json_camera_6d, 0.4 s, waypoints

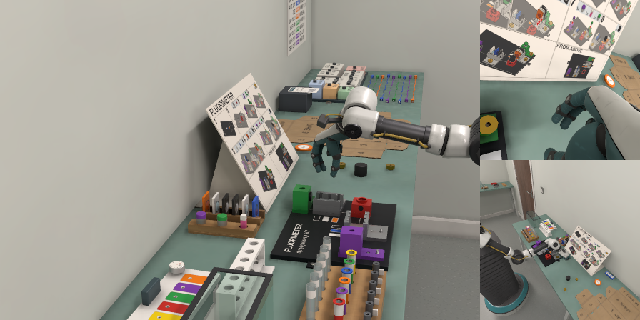R 230 25 1722, 3 94 34, -53 -27 81, 33, tips 14 23 124, 24 71 125, 7 71 125, -10 41 65, -22 39 59. Base. Camera 670, -3 -94 -34
{"arm": {"position": [0.230, 0.025, 1.722], "rotation": [-0.850, 0.202, -0.487, -0.526, -0.274, 0.805], "gripper": 0.033, "thumb": [0.014, 0.023, 0.124], "index": [0.024, 0.071, 0.125], "middle": [0.007, 0.071, 0.125], "ring": [-0.010, 0.041, 0.065], "little": [-0.022, 0.039, 0.059]}, "base": [0.000, 0.000, 0.000]}

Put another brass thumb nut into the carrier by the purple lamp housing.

{"arm": {"position": [0.231, 0.026, 1.727], "rotation": [-0.850, 0.199, -0.488, -0.527, -0.271, 0.806], "gripper": 0.033, "thumb": [0.014, 0.022, 0.124], "index": [0.024, 0.072, 0.125], "middle": [0.007, 0.071, 0.125], "ring": [-0.010, 0.041, 0.065], "little": [-0.021, 0.039, 0.059]}, "base": [-0.003, -0.041, -0.189]}
